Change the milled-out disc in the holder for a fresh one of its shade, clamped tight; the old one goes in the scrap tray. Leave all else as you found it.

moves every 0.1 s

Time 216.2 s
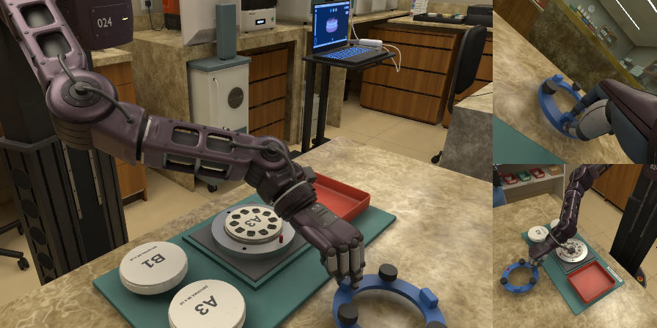C527 R536599352524594475565466432002t513528605i513548606m505538553r492536547l482535543e445546380

R499507501
R500506501
R500504502
R500502502
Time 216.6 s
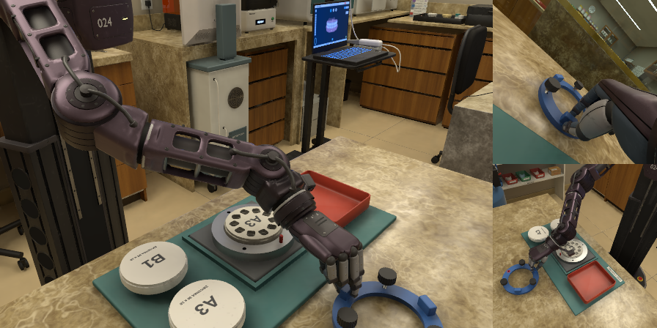C527 R536602352524594475565466432002t513529605i513548606m505538553r492536547l482535543e445547381

hold
hold
R499499501t501515495i503484494
Rt500506498i501494498
Rt500499500i500501500
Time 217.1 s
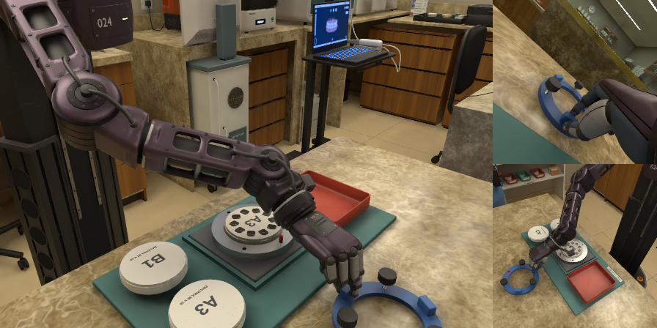C527 R536602352524594475565466432002t513529605i514549606m505538553r492536547l482535543e445547382

Rt500497500i499503500
Rt500495500i499504499
Rt500489500i499511499m500500503r500500502l500499501
Rt500491500i499509499m500499506r500500503l500498504
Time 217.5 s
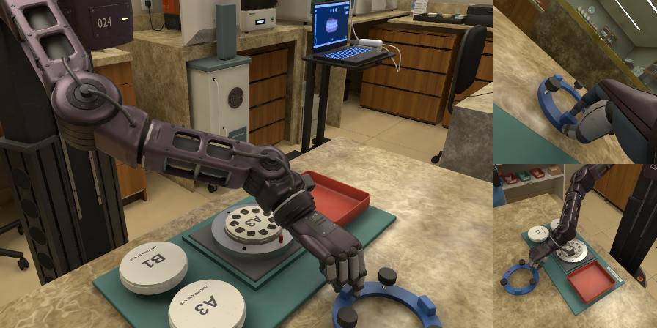C527 R536602352524594475565466432010t513523605i513554606m505538554r492536548l482535543e445547381

Rt500496500i500505500m500499504r500499503l500499503
Rt500501500m500498504r500498505l501499505
Rm500499503r500499503
Rm500499503r499500503l501500503
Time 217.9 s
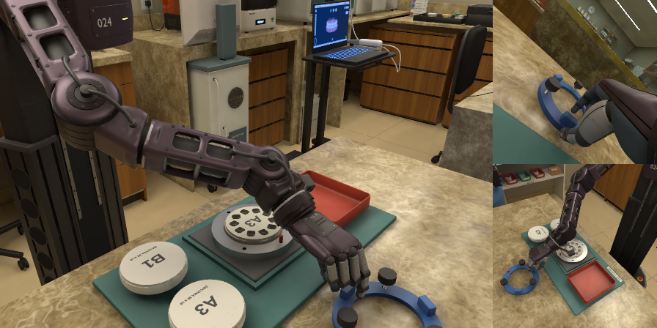C527 R536602352524594475565466432016t513520605i513559606m505536559r492534553l482533548e445547382

Rr500500502
Rm500500502l500500501
Rm500501501
Rr500499501
Rm500501501
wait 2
R500492501t500490500i500509500
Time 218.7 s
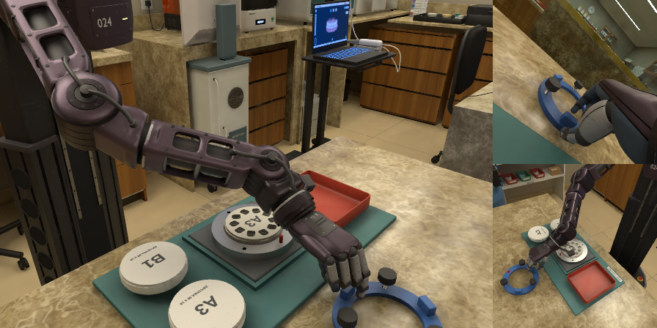C527 R536602352524594475565466432015t513520605i513559606m506536562r492534555l482533550e445547382

R500483501t500478500i500521500
R499472501t500478500i500522500e495488486
R497466504500499501500
R493471512501494504500i500505499
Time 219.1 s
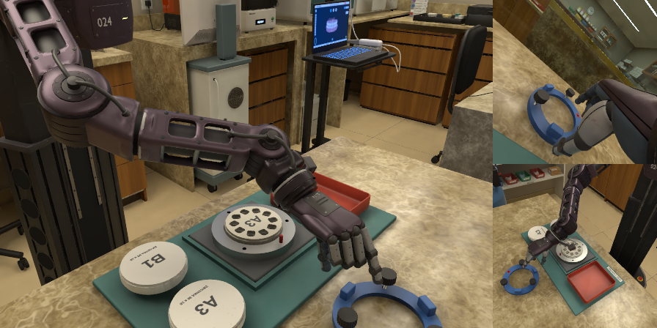C527 R535592353524594475566466433049t512498605i512582606m506537562r492534555l482533550e443543377

R489481520502489506500
R486491525502486507500t500499500
R484498528503485508500
R484501530503484509500
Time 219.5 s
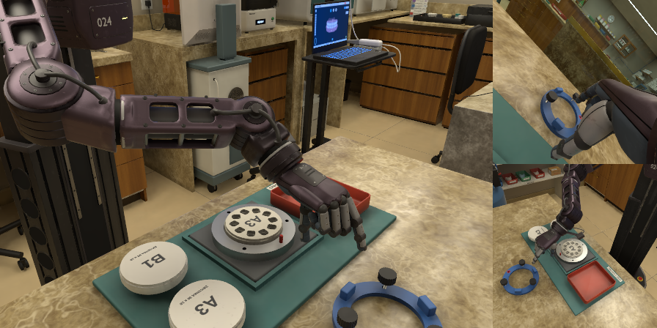C527 R530587362518597482580475445051t512496605i512583605m506537562r492534555l482533550e437540371

R484501530503484509500
R484500530503484509500
R484500529503484509500
R484501529503484508500e495490492
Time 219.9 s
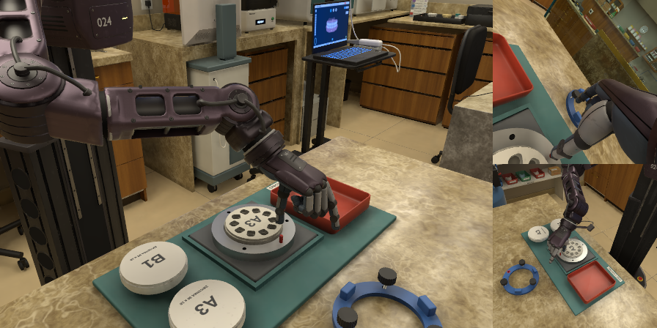C527 R523588374509599489593487465051t512496605i512583605m506537562r492534555l482533550e433537367

R484501530504484508500
R484501529503484509500
R484501529503484509500
R485501528503486508500
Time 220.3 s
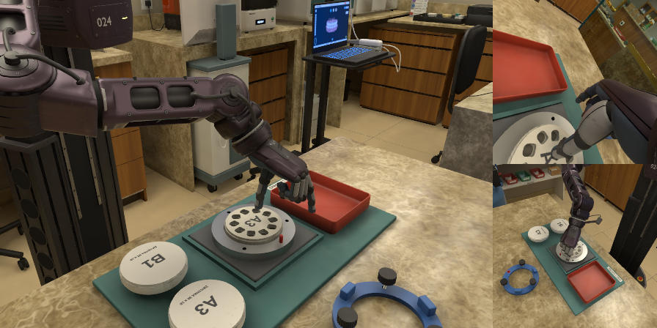C527 R516589387499600494599500487051t512496605i512583605m506537562r492534555l482533550e432534365

R487500526503487507500
R489500522502488506500
R491500518502490505500
R493500514502493504500
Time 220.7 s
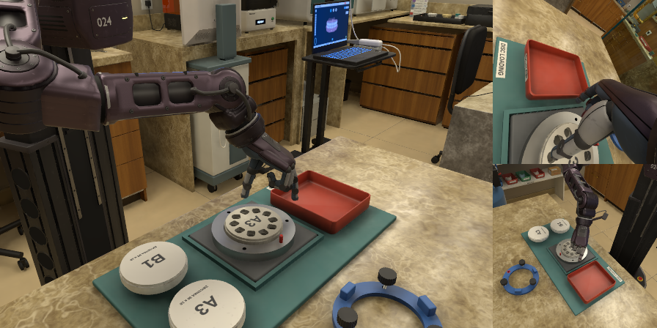C527 R511589396491600497599509504051t512496605i512583605m506537562r492534555l482533550e432533365

R495500510501495503500
R497500506
hold
hold
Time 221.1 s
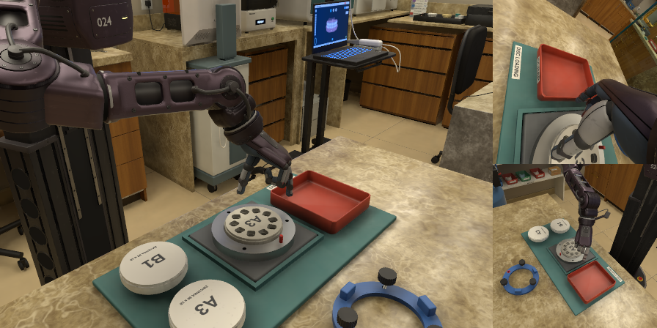C527 R509589398489599497599512509051t512496605i512583605m506537562r492534555l482533550e433533365

hold
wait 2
Re505486495
Re510474492
Re512469493
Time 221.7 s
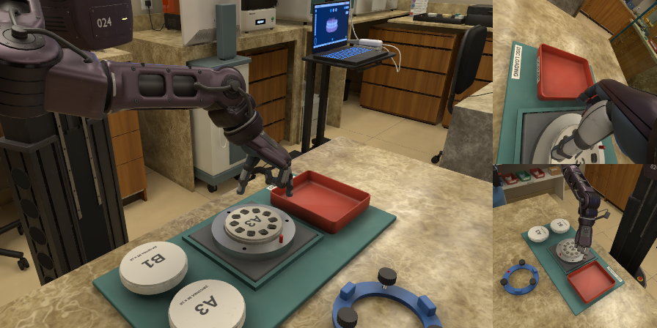C527 R509589398489599497599512509051t512496605i512583605m506537562r492534555l482533550e435528363

Re513470496
R500499502e513469497
Re514470499
Re516470502
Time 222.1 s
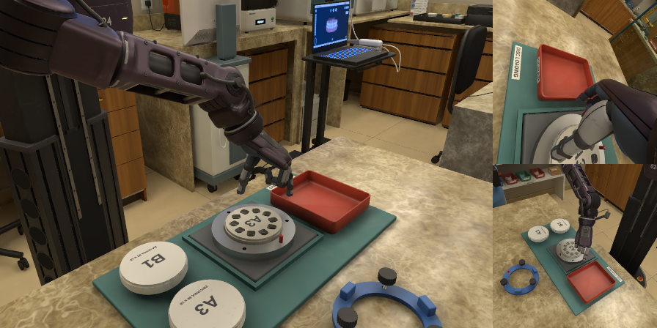C527 R509589398489599497599512509051t512496605i512583605m506537562r492534555l482533550e441515362

Re517468504
Re518470507
Re518471509
hold
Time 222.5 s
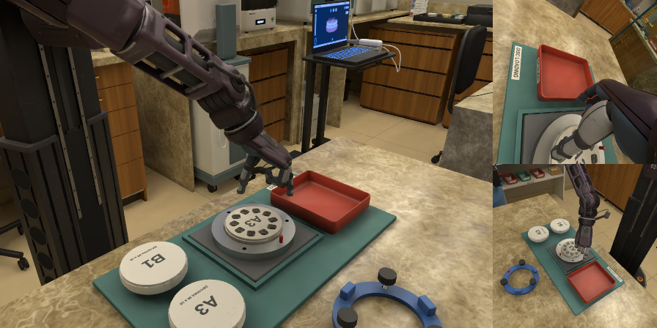C527 R509589398489599497599511509051t512496605i512583605m506537562r492534555l482533550e448503365

hold
hold
hold
hold
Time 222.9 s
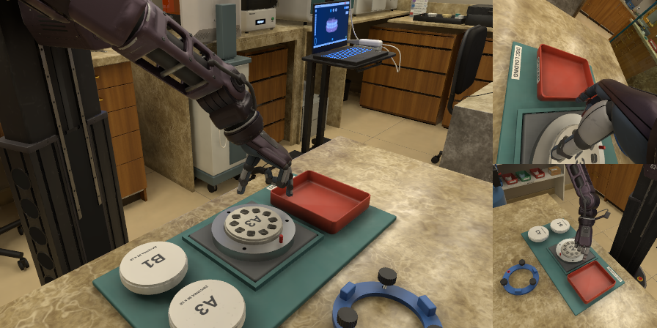C527 R509589398488599497599512509051t512496605i512583605m506537562r492534555l482533550e449501365

R500504501
R500509501e498510499
R499513501e497518499
R499515501e498518500
